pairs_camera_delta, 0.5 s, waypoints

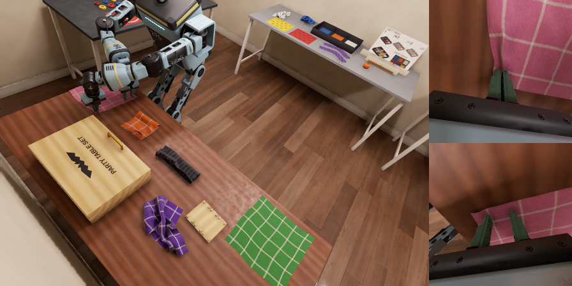R -520 -280 1390, -29 52 80, -72 44 -54, 33. L -664 -190 1288, -29 53 80, 71 -44 55, 2. Base. Camera 1005, 19 -62 -76

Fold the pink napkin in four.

R: position x=+6 y=-7 z=+3 rotation rx=+0.1 ry=+0.0 rz=+0.0 grip=+7 | L: position x=+0 y=+2 z=+4 rotation rx=+0.1 ry=+0.2 rz=+0.0 grip=-2 | base forward=+0 left=+0 turn_left=+0.0
